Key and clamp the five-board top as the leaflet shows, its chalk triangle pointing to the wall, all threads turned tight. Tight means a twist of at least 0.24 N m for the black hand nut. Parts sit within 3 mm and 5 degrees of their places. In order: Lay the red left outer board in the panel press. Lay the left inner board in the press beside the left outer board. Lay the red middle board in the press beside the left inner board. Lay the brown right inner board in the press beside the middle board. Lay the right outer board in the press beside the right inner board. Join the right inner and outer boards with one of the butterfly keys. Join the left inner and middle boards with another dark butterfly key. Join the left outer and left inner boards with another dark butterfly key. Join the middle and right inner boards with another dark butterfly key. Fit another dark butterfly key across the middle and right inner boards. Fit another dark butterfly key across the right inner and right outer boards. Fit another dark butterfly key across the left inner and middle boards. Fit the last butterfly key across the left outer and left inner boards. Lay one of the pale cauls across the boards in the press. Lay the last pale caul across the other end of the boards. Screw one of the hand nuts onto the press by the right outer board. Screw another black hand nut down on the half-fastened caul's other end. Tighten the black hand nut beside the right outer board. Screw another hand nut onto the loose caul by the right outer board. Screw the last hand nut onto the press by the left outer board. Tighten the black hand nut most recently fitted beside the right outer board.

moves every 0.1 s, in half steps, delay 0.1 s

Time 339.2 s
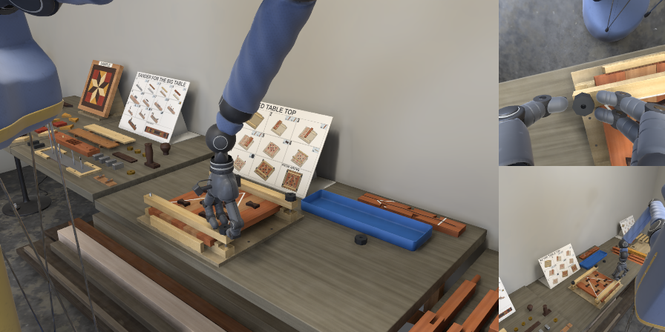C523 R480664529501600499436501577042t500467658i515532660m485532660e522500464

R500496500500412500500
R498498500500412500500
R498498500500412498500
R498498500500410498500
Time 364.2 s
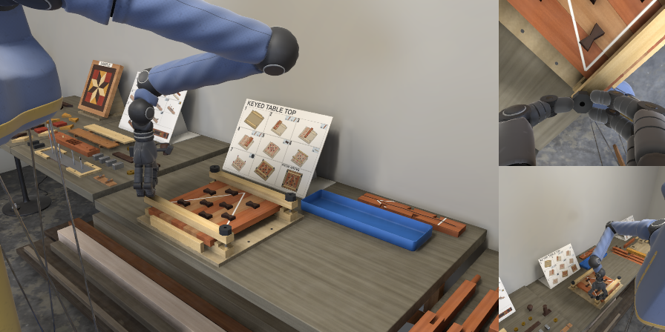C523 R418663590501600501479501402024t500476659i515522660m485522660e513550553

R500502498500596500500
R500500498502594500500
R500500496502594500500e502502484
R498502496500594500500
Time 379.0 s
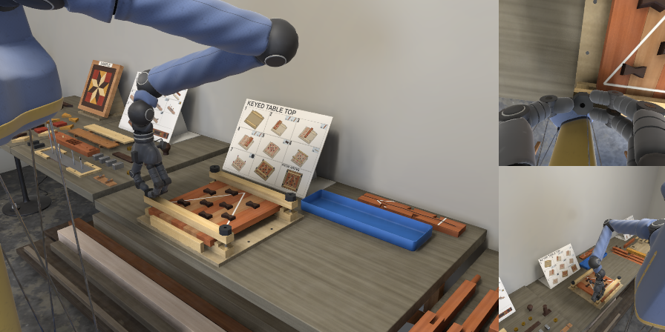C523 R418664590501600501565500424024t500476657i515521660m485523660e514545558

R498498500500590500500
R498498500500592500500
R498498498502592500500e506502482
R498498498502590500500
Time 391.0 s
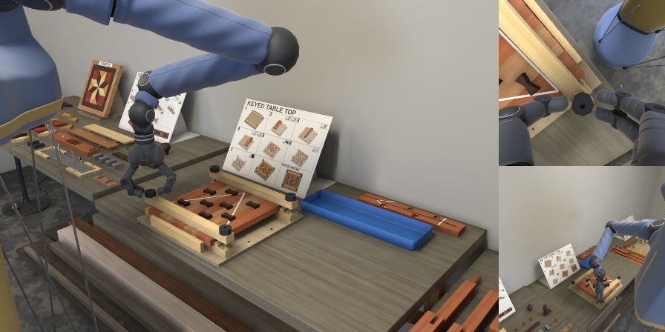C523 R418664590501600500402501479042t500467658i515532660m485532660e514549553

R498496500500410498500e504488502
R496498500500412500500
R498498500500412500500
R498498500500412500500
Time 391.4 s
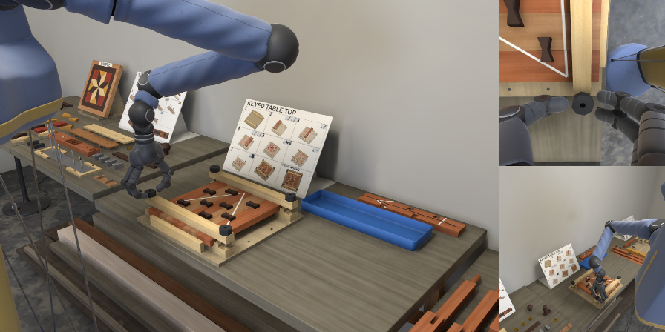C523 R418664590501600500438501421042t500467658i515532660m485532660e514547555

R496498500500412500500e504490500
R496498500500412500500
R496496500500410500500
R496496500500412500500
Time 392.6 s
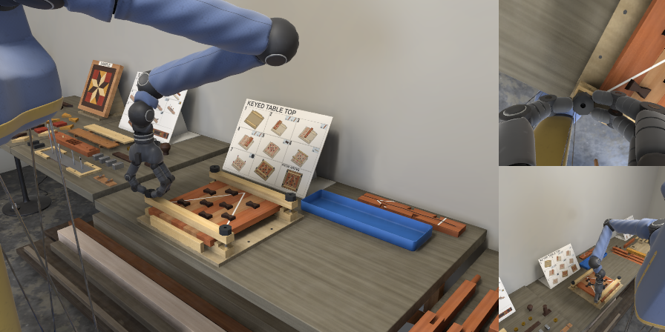C523 R417664591501600501598500478025t500476659i515523660m485524661e514543559

Rt500507494i500495496m500494495
Rt500514490i500490493m500488492
hold
Rt500517491i500486494m500484493
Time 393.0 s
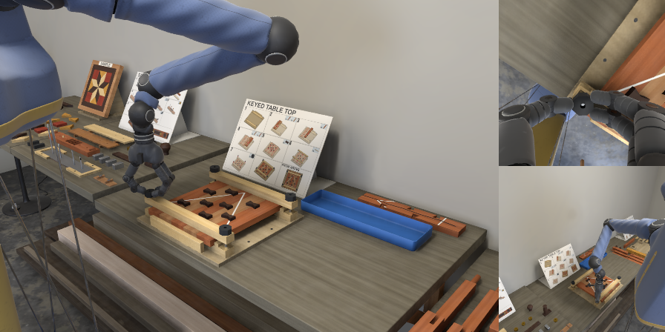C523 R418665591500600501598500481024t500476657i515522659m485524659e514543559

Rt500516493i500487495m500485494
R498496498500500500500t500512495i500490497m500488496
R498496498500520500500m500488495
R498498498500558500500
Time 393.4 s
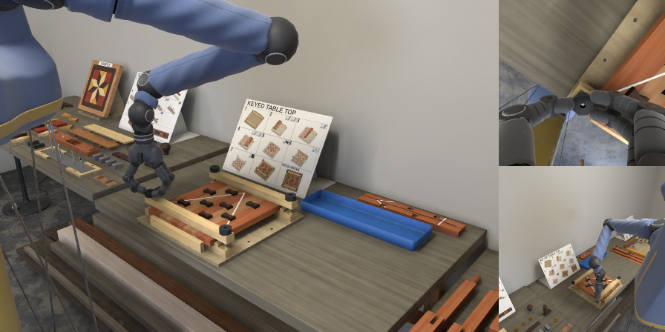C523 R418664591501600501597499474024t500476658i515522660m485524660e514544559

R498498498500582500500e508502484
R498498498502590502500t500514494i500489495m500487494
R498498498502592500500t500517491i500487493m500485492
R498498498500592500500i500486493m500484492e506504486
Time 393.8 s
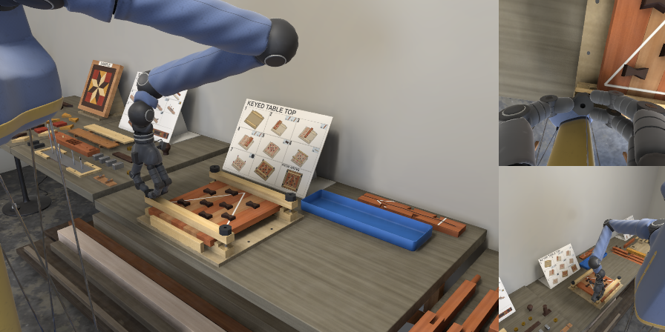C523 R418664591501600501567500426024t500476658i515522660m485523660e513545558

R498498498500594502500
R498498498502592500500
R498498498502592500500e504500486
R498498498500594500500
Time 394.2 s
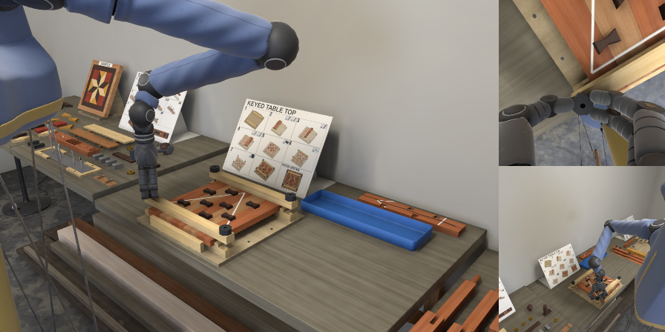C523 R418664591501600501502501400024t500476658i515522660m485523660e514546556

R498498498500594500500
R498498496502592500500
R498498496502590498500e506502486
R498498496500592498500
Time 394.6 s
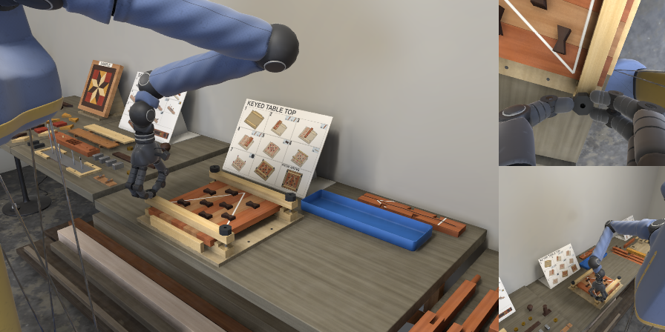C523 R418664590501600500435501424024t500476658i515522660m485523660e514548555

R496498496500594500500
R496498496502594500500
R496498496502592498500e502502492
R496498496500594498500
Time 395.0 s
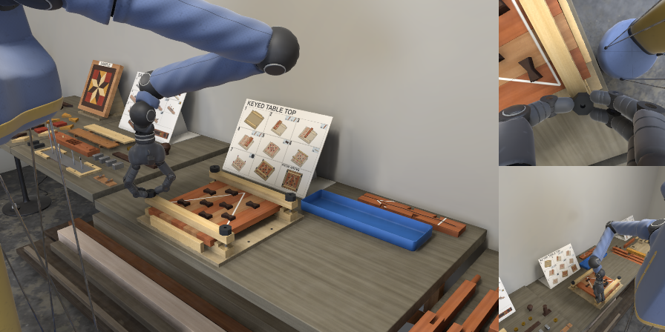C523 R418664590500600500401500487024t500476658i515522660m485523660e514549553

R496498496500594498500
R496498496500594498500
R496498496500594500500e502500490
R494498498500596500500
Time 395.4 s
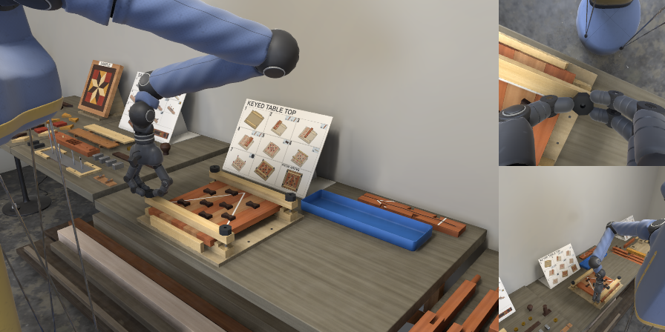C523 R418664590500600500423500563024t500476658i515522660m485524660e514550551

R494498498500596498500
R494498498498596498500
R494498498498584500500e502502494
R496498498500550500500
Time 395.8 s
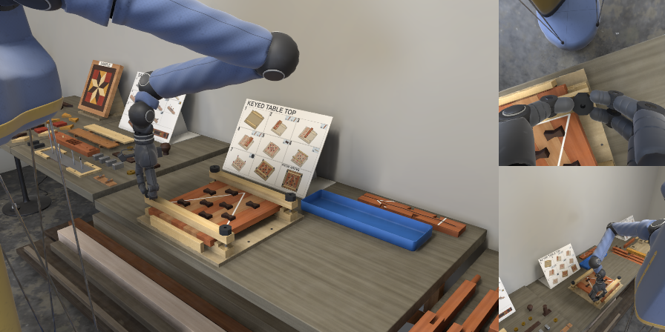C523 R418665590500600500475500597024t500476658i515522660m485524660e514552550

R496498498500516498500
hold
hold
R496496498498518500500e504478512
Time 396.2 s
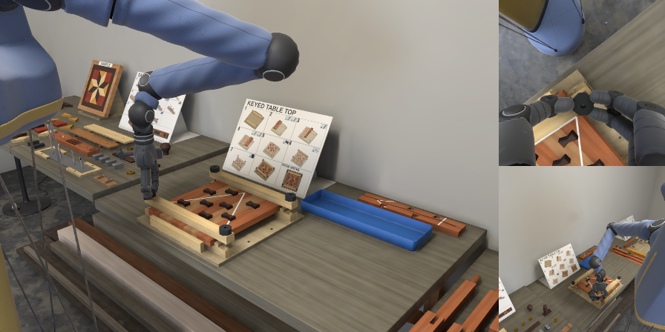C523 R418665590500600501489499599024t500476658i515522660m485524660e513552550

R496496500498534500500e504472518
R496498500498526498500m500482491
hold
hold
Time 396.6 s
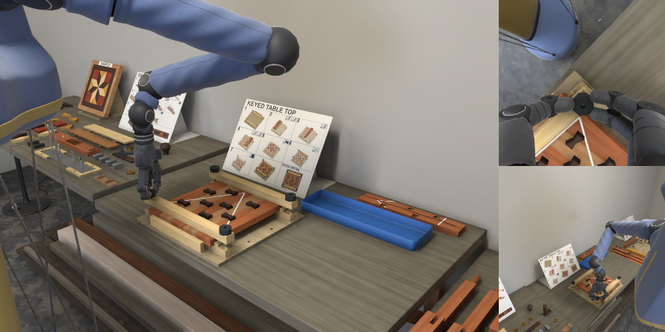C523 R417664590500600500504500600024t500476658i515522660m485524660e514549553

Rt500513494i500489495m500486493
Rt500504498i500496498m500495498
Rt500499500i500501500m500501500
Rt500498500i500502500m500502500
R498498500t500497500i500504500m500504500
Rt500496500i500505500m500504500
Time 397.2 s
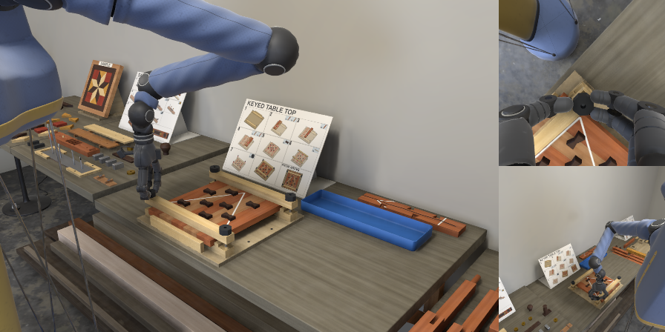C523 R417664590500600500505500600028t500474658i515523660m485526661e513549554

Rt500492502i500509500m500507500
Rt500493501i500507500m500504500
Rt500496500
Ri500501500
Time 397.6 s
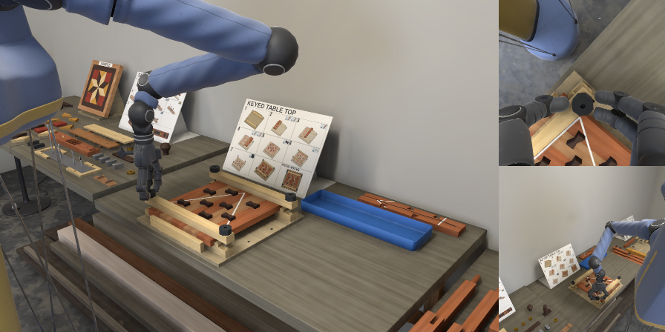C523 R417665590500600500505500600042t500467659i515531660m485531661e513549554

hold
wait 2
R500484496500498500500
R506470490500496500500
R520458476502492500500
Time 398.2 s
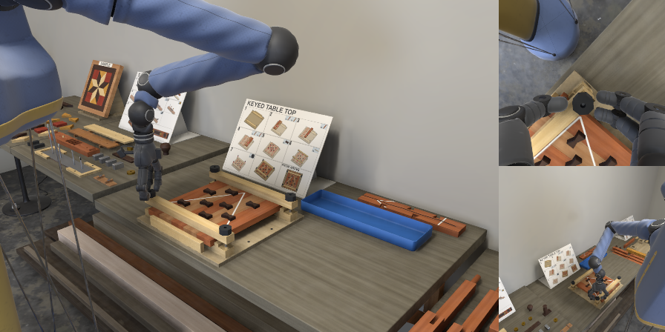C523 R418662589500600500504500600043t500467658i515532660m485531661e514547553

R537454461500484500500
R557464441500476500500
R571476429500472500500e544440371
R577484423500472500500e540428363
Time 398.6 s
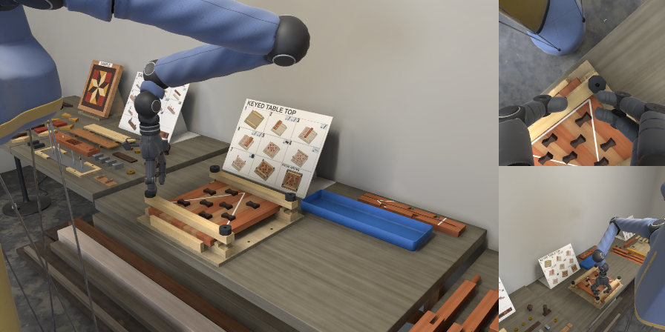C523 R429655579500600500490500599042t500467658i515532660m485531661e523537533

R577488425500470500500e530430358
R575492427500470500500
R575496425500470500500
R579498423500470500500
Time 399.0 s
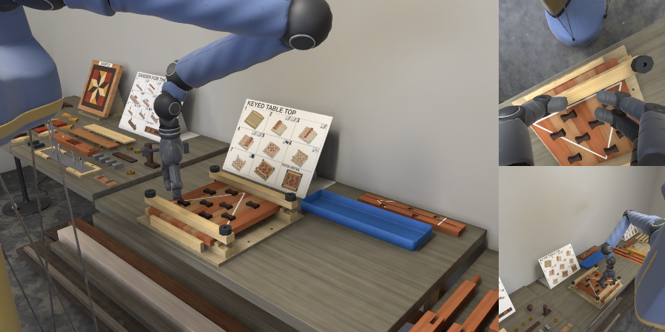C523 R446653562500600500467500594042t500467658i515532660m485531661e527523501

R583500419500468500500
R583502417500466500500
R585506417500466500500
R581512421500470500500
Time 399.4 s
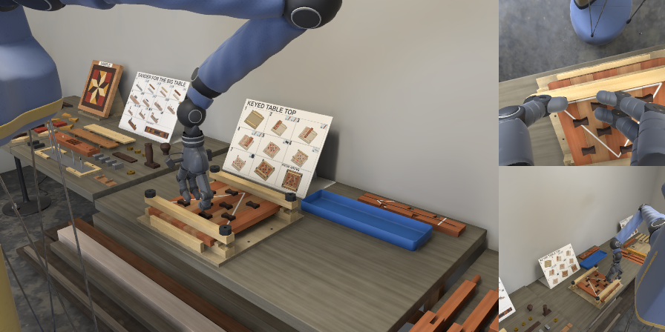C523 R465654544500600499444501583042t500467658i515532660m485531661e524507472

R571516429500472498500
R553518445500478498500
R532514468500488500500
R516510484500494500500
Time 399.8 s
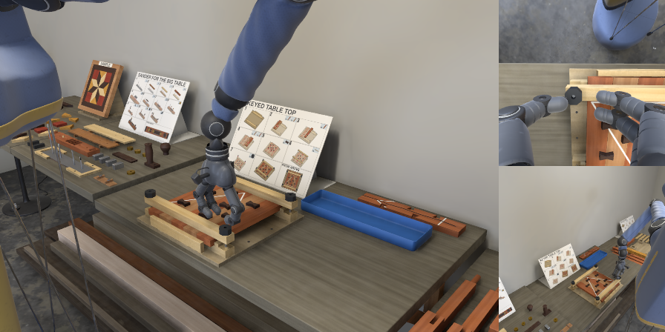C523 R479658530500600499430501571042t500467658i515531660m485531661e520499460

hold
R498498498
hold
hold
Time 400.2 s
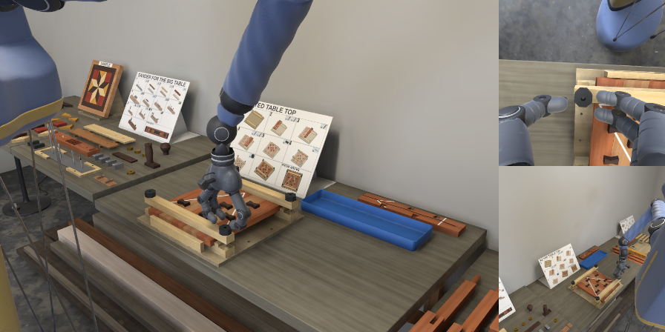C523 R481659529500600499429501570042t500467658i515531660m485531661e520499459

R496508498
R496518498
R496522500
R496520498t500505500i500496500m500495499
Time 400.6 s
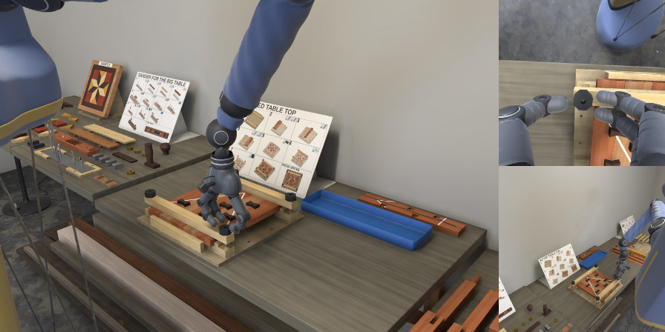C523 R480663529500600499429501570042t500467658i515531660m485531661e521501462

R496510498t500513500i500488500m500487499
Ri500488500
Rt500510500i500489500m500490500
Rt500495500i500495500m500501500
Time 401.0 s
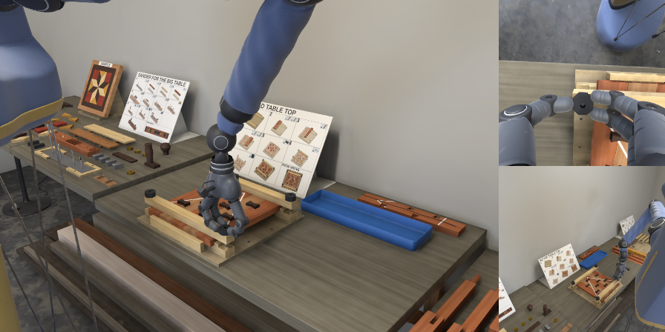C523 R480664529500600499429501570025t500475660i515521661m485524662e521502462

Rt500502496i500495497m500494496
Rt500510492i500490494m500488493
Rt500516491i500488493m500485493
Rt500516492i500487493m500484493
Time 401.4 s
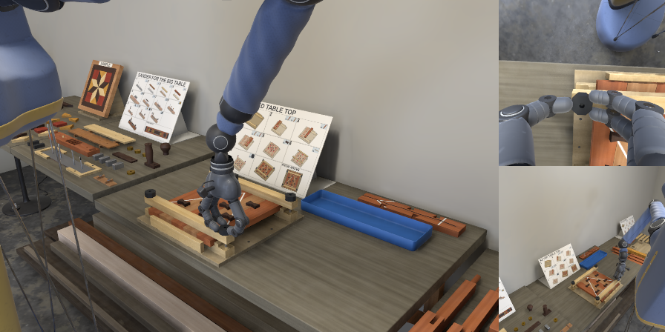C523 R480664529500600499429501570024t500475657i515520660m485523660e521502463

hold
hold
R498496498500532498500
R498498498500564498500i500487492m500484492
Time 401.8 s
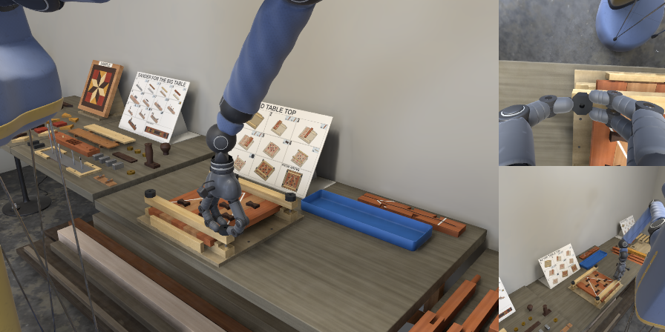C523 R480664529500600500436500577024t500475658i515520660m485523660e521502462

R498498498500576500500
R498496498500578500500
R498496498498578498500e496504494
R498496498498574500500
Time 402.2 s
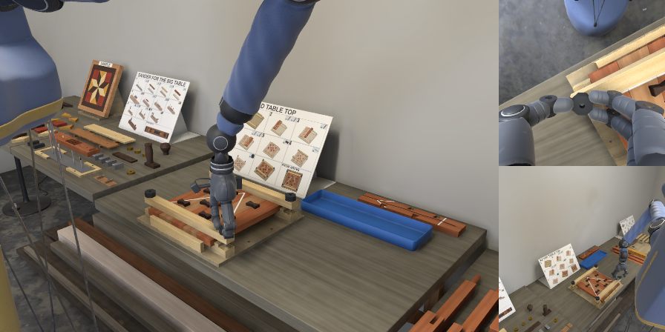C523 R480664529500600500487500599024t500475657i515520660m485523660e521502462

R498496498500550500500
hold
hold
Rt500511495i500490494m500487494
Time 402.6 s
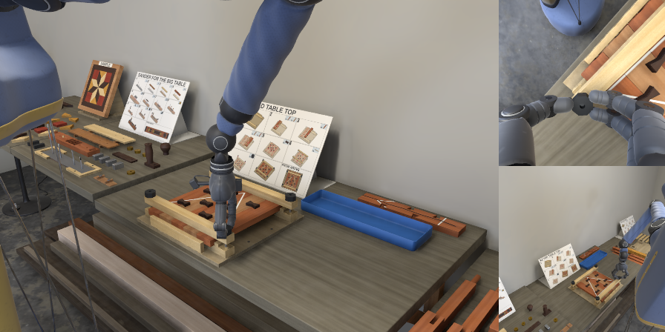C523 R479664529499600500507500600024t500475657i515520660m485524660e521502461

Rt500504498i500496498m500495498
Rt500499500i500501500m500501500
Rt500498500i500502500m500502500
Rt500496500i500503500m500503500
Rt500495501i500504500m500504500
R498498500t500493500i500511499m500507499
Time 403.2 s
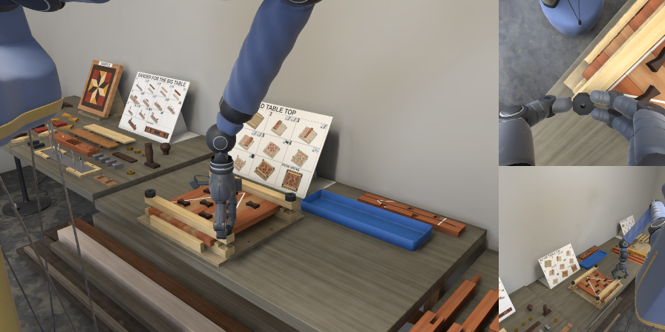C523 R480664529500600500508500600030t500472658i515523660m485526661e521502461

Rt500495500i500512499m500505499
Rt500497501i500508500
Ri500502500
Ri500498500
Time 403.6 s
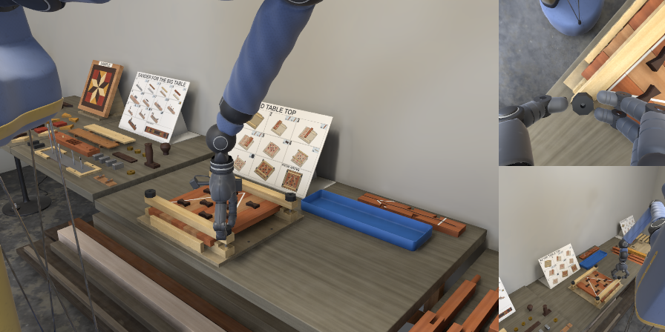C523 R480664529500600500508500600044t500467659i515534660m485532660e521502462

Ri500498500
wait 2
R498482500
R502466502t500497501i500504502m500504502
R514444506t500494508i500512515m500512515
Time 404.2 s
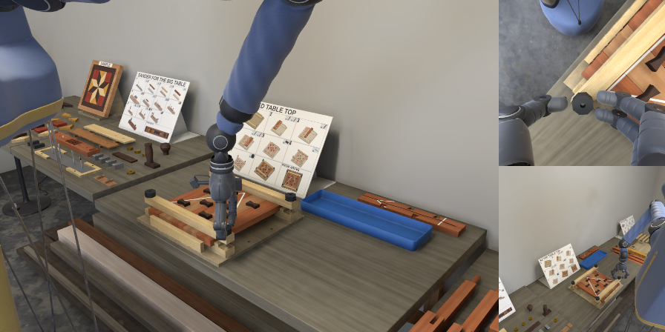C523 R480662529500600500508500600043t500466659i515532660m485532660e520500459

R526426512t500485517i500512516m500512516
R542416519
R556416525i500506506m500505506
R560422527t500497503e484488468
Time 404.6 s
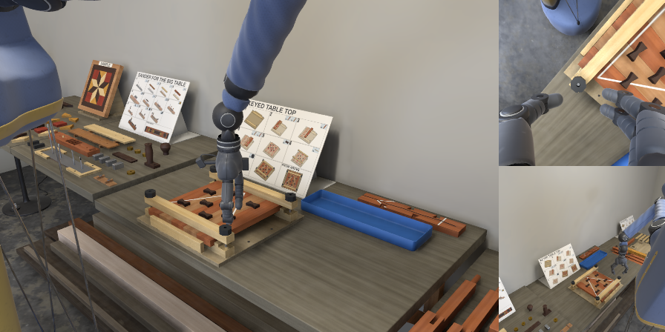C523 R488646532500600500508500600070t500452675i515545676m485545676e516493450

R556430527
R542448519
R524468512
R510484506
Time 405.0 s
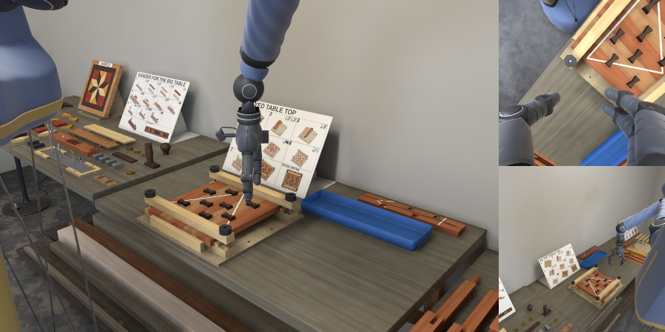C523 R499633537500600500508500600075t500450677i515549678m485548678e514491446

hold
hold
hold
hold
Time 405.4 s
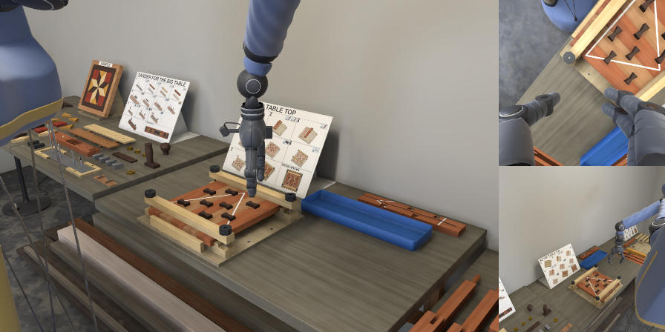C523 R500632538500600500508500600075t500451677i515549678m485548678e514491446

hold
hold
hold
hold
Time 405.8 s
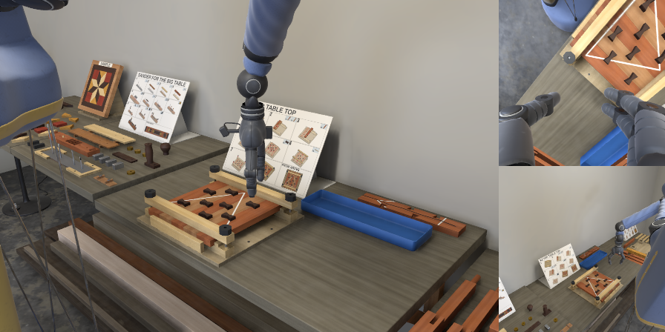C523 R500632538500600500508500600075t500451677i515549678m485548678e514491446

hold
hold
hold
hold
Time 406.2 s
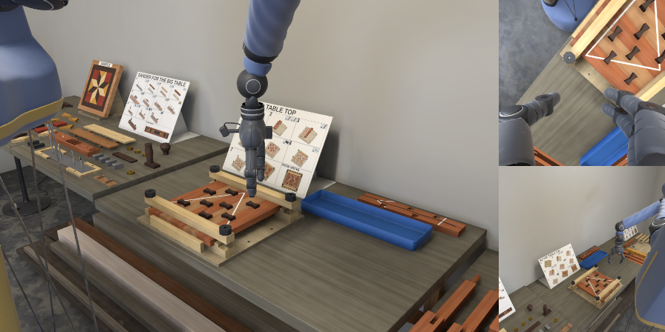C523 R500632538500600500508500600075t500451677i515549678m485548678e514491446

done
